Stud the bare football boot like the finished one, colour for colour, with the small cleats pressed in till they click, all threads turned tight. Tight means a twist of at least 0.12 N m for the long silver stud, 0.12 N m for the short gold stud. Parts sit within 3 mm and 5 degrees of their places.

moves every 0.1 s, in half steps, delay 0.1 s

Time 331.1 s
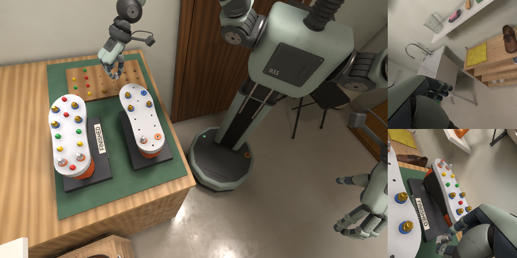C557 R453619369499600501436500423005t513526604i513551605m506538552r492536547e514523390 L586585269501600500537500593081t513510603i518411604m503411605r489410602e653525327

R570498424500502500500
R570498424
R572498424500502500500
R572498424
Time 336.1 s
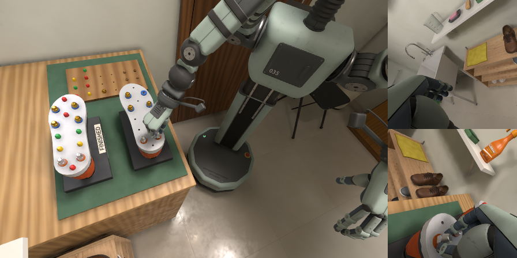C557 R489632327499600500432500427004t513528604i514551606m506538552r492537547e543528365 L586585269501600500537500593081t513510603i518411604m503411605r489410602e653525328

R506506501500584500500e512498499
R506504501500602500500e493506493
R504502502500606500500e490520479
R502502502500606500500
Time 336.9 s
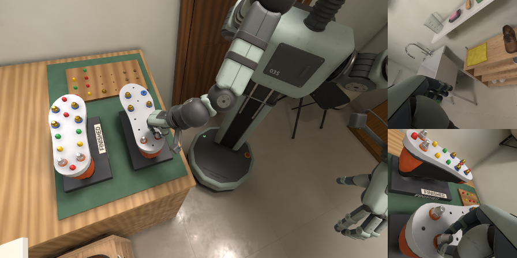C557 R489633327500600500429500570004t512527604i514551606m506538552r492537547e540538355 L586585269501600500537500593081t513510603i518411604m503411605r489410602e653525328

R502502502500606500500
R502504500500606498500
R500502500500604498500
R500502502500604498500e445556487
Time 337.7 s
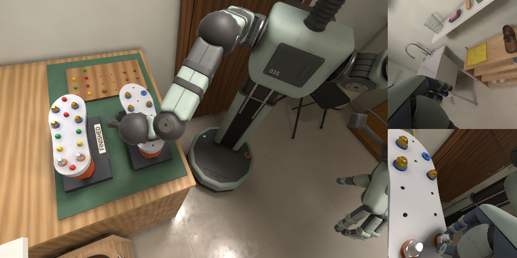C557 R489633327500600501566500575006t512526604i513553606m506538552r492537547e516558351 L586585269501600500537500593081t513510603i518411604m503411605r489410602e653525328

Ri500501500
Rt501498500
Rt501497500i500502500
Rt500494500i500506499m500499503r500499502
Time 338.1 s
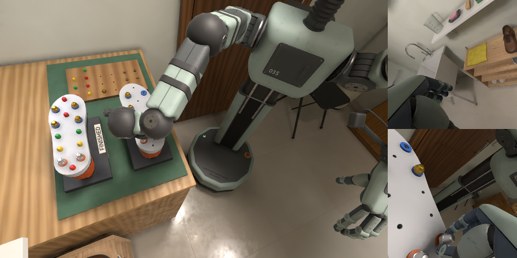C557 R489633327500600500569500572009t513524604i513555606m506538552r492537547e514559352 L586585269501600500537500593081t513510603i518411604m503411605r489410602e653525328

Ri499507499m500499505r500498505
Rt500497500i499504499r500498506
R502498504500484502500i499501500m500500505r500498506
R504498504500442502500i500499500m500500505r500499504
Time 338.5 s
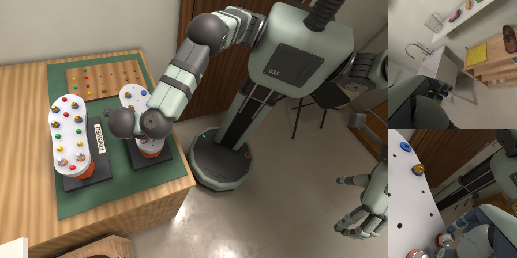C557 R488633327500600501561500579015t512520604i512560605m506537558r492534553e515559351 L585585269501600500537500593081t513510603i518411604m503411605r489410602e653525328

R506498503500408502500
R506496503498396502500m500499503
R504496504500394500500m499500502r500500501
R502498504500394500500
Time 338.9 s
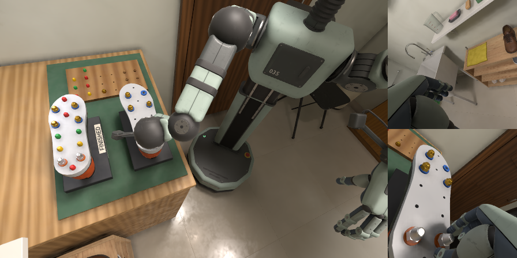C557 R489633327500600501486499599015t512520604i513559605m505536562r492534555e529550349 L586585269501600500537500593081t513510603i518411604m503411605r489410602e653525328

R500500504500396502500
R498498502500396502500
R498498502500394502500e552450526
R500500504498394500500
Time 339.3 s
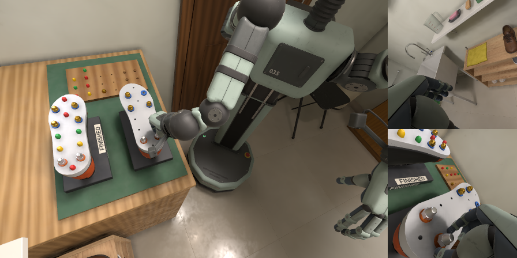C557 R489633327500600501425499566015t512520604i513559605m505537562r492534555e541538354 L586585269501600500537500593081t513510603i518411604m503411605r489410602e653525328

R502500504498396500500e511454539
R500498502498396502500
R498498502500394502500
R498498502500394500500
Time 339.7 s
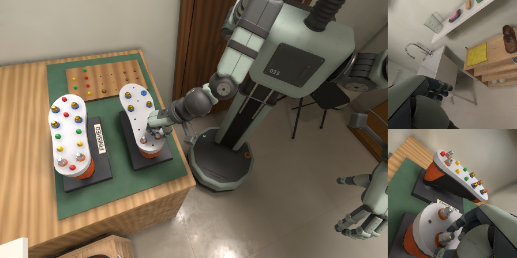C557 R489633327500600501400500491015t512520604i513559605m505537562r492534555e542529364 L586585269501600500537500593081t513510603i518411604m503411605r489410602e653525328

R498498500500396500500
R498498502498402500500
R498500502498406500500
R498500502500406500500
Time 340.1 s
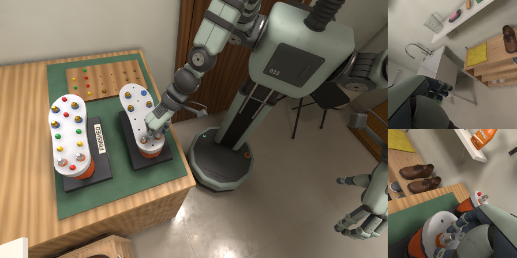C557 R489633327500600500433500426015t512520604i513559605m505537562r492534555e526524376 L586585269501600500537500593081t513510603i518411604m503411605r489410602e653525327

R498498502500406502500
R500498502500402502500
R502498500500396500500
R502498500500394500500
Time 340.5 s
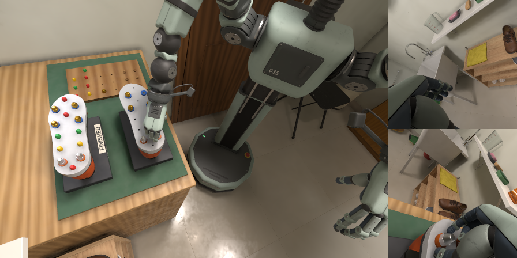C557 R489633327500600501501501400015t512520604i513559605m505537562r492534555e507528387 L586585269501600500537500593081t513510603i518411604m503411605r489410602e653525327

R500498502498394502500
R502498502498394502500
R504500502500394500500
R504500502502394500500
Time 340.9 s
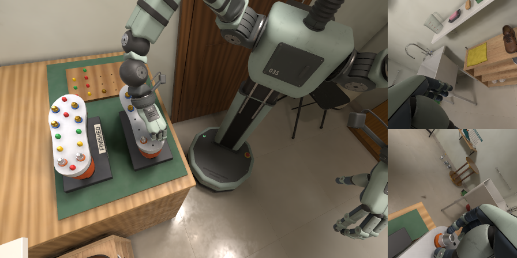C557 R489633327500600500573500432015t512520604i513559605m505537562r492534555e498538383 L586585269501600500537500593081t513510603i518411604m503411605r489410602e653525327

R502498502500394502500
R504498502500394502500
R504500504502396500500
R504498504502396500500
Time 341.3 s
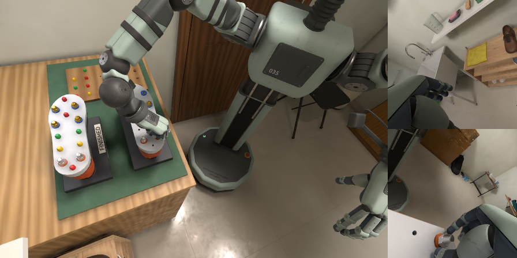C557 R489633327500600500599500517015t512520604i513559605m505537562r492534555e495552373 L586585269501600500537500593081t513510603i518411604m503411605r489410602e653525328

R502498502500396502500i500501500
R504498502500396502500t500503500i500497500
R504500504502396502500t500504500
R504498504502428502500i499496500
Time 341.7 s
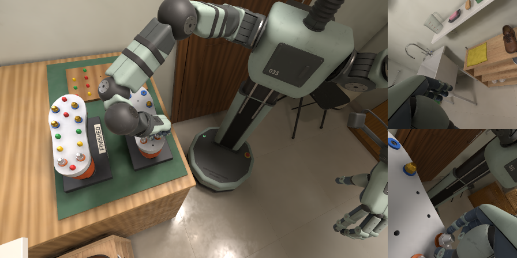C557 R489633327500600500564500577012t512522604i513558605m505537562r492534555e500561362 L586585269501600500537500593081t513510603i518411604m503411605r489410602e653525328

R504498504502472502500t500504500i500496500
Ri500496500
Rt500503500i500495500
Rt500503500i500496500
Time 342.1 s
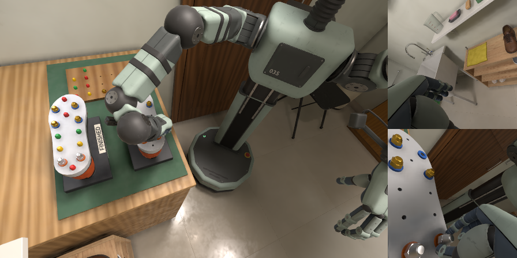C557 R489633327500600501553500585006t512526604i513553605m505537562r492534555e501561360 L586585269501600500537500593081t513510603i518411604m503411605r489410602e653525328

Rt500499500i500495500
R504498502498532500500t501501499i501498499
R504498502498576500500t501506498i501494498m500500498r500500499
R502498504498600498500t501511497i501490496m500500497r500500497
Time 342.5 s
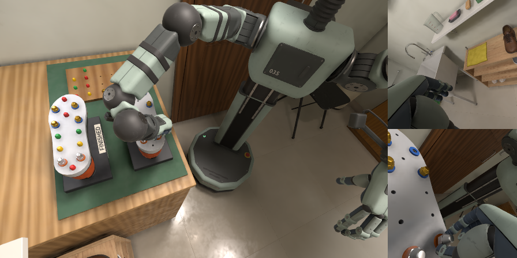C557 R490633326499600500575500567006t512526604i513552605m505537562r492534555e498560364 L586585269501600500537500593081t513510603i518411604m503411605r489410602e653525328

R500498504500606498500i501490496
R502498504500606500500m500500497
R502496504500604500500i502490497r500500498
R504496502500606500500t503509498m500500497r500500498e506438550
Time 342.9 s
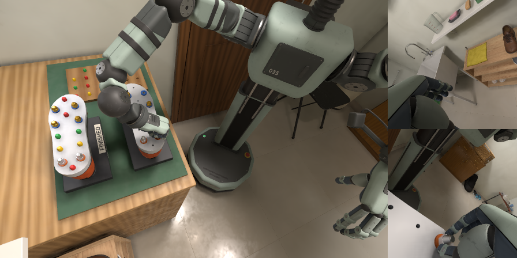C557 R489633327500600501598500482004t511527604i513551605m505537558r492534552e496550374 L586585269501600500537500593081t513510603i518411604m503411605r489410602e653525328

R502496502498606500500r500500498
R502496504498606500500
R502496504500604500500t503510497m500500498r500500498
R504496502500604500500
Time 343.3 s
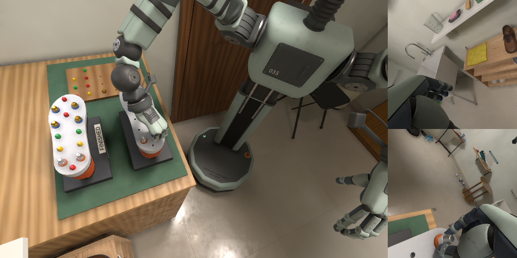C557 R489633327500600501554501416004t511527604i514551605m505537556r492534550e500536385 L586585269501600500537500593081t513510603i518411604m503411605r489410602e653525328

R504496502500606500500
R506496501500606500500m500500498r500501498
R506496501500604500500
R506498501500602500500
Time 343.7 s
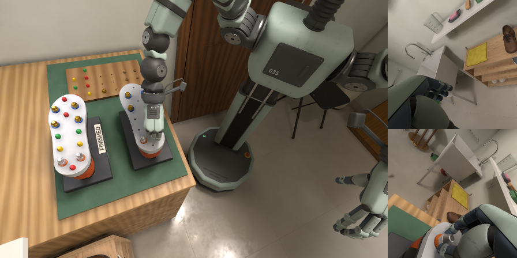C557 R489633327500600501486501401004t512528604i514552605m505537554r492534548e510527387 L585585269501600500537500593081t513510603i518411604m503411605r489410602e653525328

R504498502500600500500m500501498r500501499e580480447
R504498502500596502500e579490441
R504498502500594502500e571504442
R504498502500596500500
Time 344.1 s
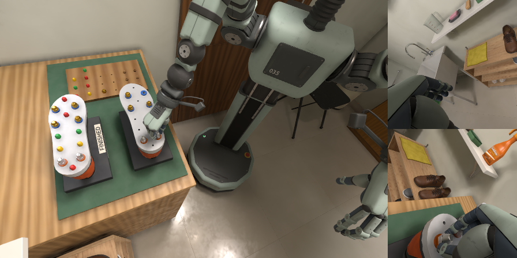C557 R489633327500600500423500436004t512528604i514552605m505538552r492535547e526524376 L586585269501600500537500593081t513510603i518411604m503411605r489410602e653525328

R504498502500600500500
R504500502500604500500
R504500500500608500500
R502498500500608500500
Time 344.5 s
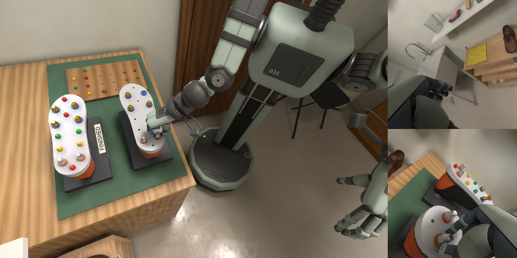C557 R489633327500600500402499519005t513528604i514552605m505538552r492535547e538530363 L586585269501600500537500593081t513510603i518411604m503411605r489410602e653525328

R502498502500608500500
R502500502500606498500
R502500502500606498500
R502500502500606498500
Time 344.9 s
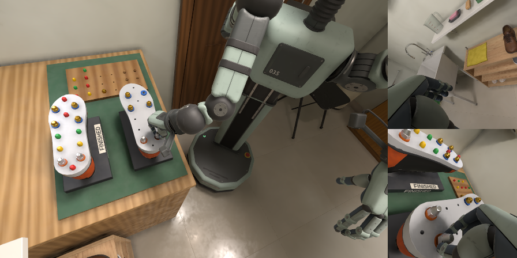C557 R489633327500600500438499579005t513528604i514552605m505538552r492535547e535541354 L586585269501600500537500593081t513510603i518411604m503411605r489410602e653525328

R502500502500606498500
R502500502500606498500
R502500502500604498500
R502500502500604498500t502506499i501493498r500501500
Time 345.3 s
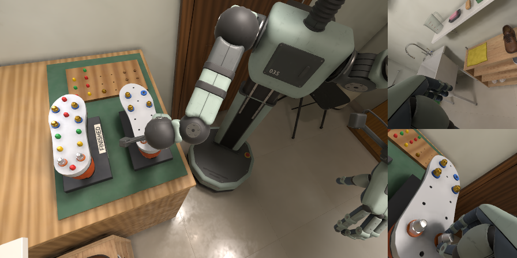C557 R489633327500600500515500599005t513528604i514552605m505538552r492535547e526555348 L586585269501600500537500593081t513510603i518411604m503411605r489410602e653525328

R500500502500604498500t500501500i500498500r500501500
R500500502500592498500t500499500i500501500r500499500e437524519
R500500504500552498500r500499500
Rt500499500i500501500
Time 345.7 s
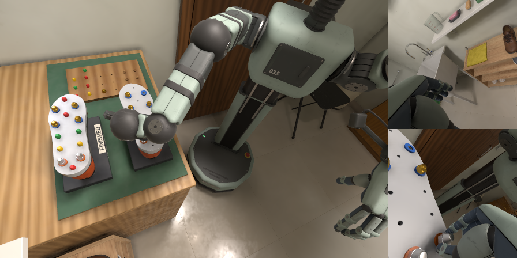C557 R489633327500600500570500571007t512526604i514554606m505538552r492535547e515561351 L586585269501600500537500593081t513510603i518411604m503411605r489410602e653525328

Rt500499500i500501500
Rt500496500i500504500
Rt500495500
Rt501497500i500503500m500499502r500500502
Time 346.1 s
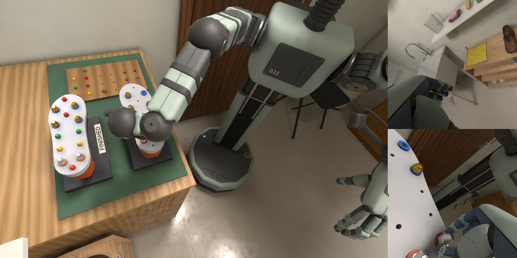C557 R489634327500600501570499571011t512523604i514557606m505538552r492535547e515561351 L586585269501600500537500593081t513510603i518411604m503411605r489410602e653525328

Rt500498500i499502500m500499505r500499504
Rt500499500r500500506
Rm500500505r500499505
Rt500499500m500500502r500499504
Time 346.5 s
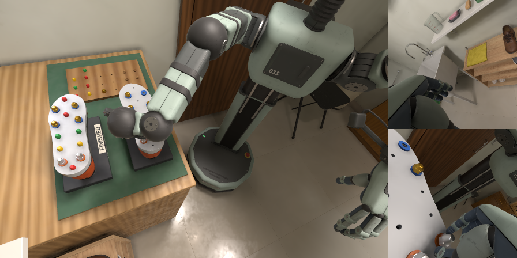C557 R489633327500600500570499571014t513521604i513559606m505537557r492534552e515561351 L586585269501600500537500593081t513510603i518411604m503411605r489410602e653525328

Rm500500502r500499503
Rm500500502
R504498504500468502500
R504498504498424502500m500500502
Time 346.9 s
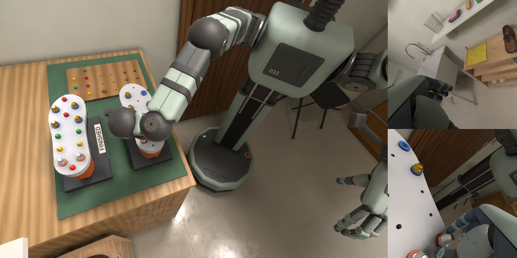C557 R489634327500600501563500578014t513521604i513559606m505537560r492533555e517560350 L586585269501600500537500593081t513510603i518411604m503411605r489410602e653525328

R504496504498400502500m500500502
R504498504500394502500
R504498504500394502500m500500502
R502498504500394502500
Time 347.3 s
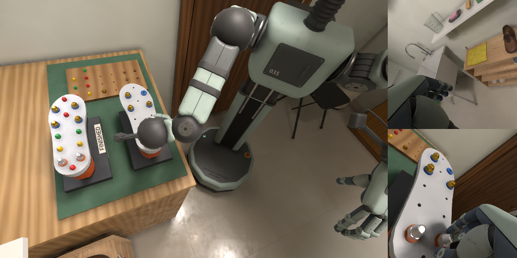C557 R489633327500600500479500598014t513521604i513559606m505537562r492533555e529550350 L586585269501600500537500593081t513510603i518411604m503411605r489410602e653525328

R500498504500394502500
R500500504500396502500
R500500502500396502500
R500498502500394502500
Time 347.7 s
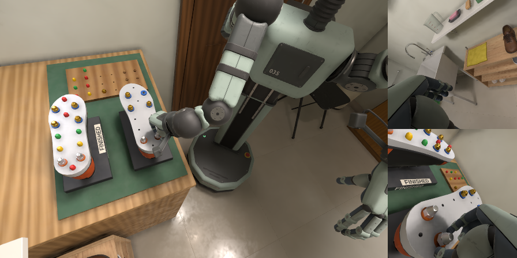C557 R489633327500600501420499560014t513521604i513559606m505537562r492533555e538537356 L586585269501600500537500593081t513510603i518411604m503411605r489410602e653525328

R500498502500394500500
R498498504500394500500
R498500504498394500500
R498500502498394500500
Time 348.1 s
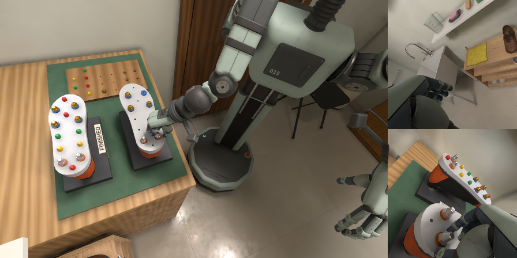C557 R490633327500600501401500484014t513521604i513559606m505537562r492533555e538528366 L586585269500600500537500593081t513510603i518411604m503411605r489410602e653525328

R498498500500398500500e444476549
R498498502500404500500e434484550
R498498502498406500500
R500498502498406500500
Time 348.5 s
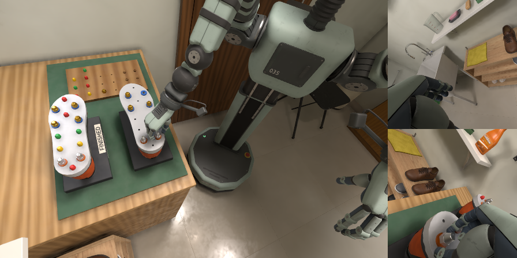C557 R489633327500600500446500416014t513521604i513559606m505537562r492533555e523524378 L586585269501600500537500593081t513510603i518411604m503411605r489410602e653525327

R500498502500404500500
R500498502500400502500
R500498500498396502500
R502498500498392500500
